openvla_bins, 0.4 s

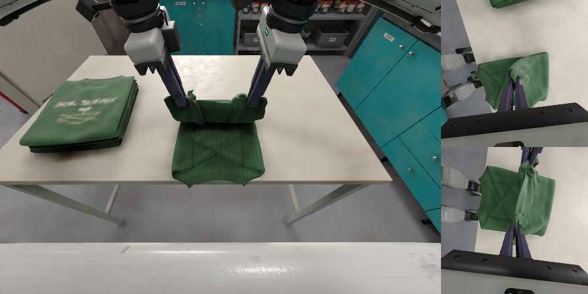R 81 -119 403, -14 49 86, -3 -87 49, 7. L -99 -120 403, 14 50 86, -3 -86 50, 7. Base. Head 0 55. Camera 1224, 0 -57 -82

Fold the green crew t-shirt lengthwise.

129 150 138 133 128 128 14 128 151 139 134 128 128 14 128 128 128 128 128
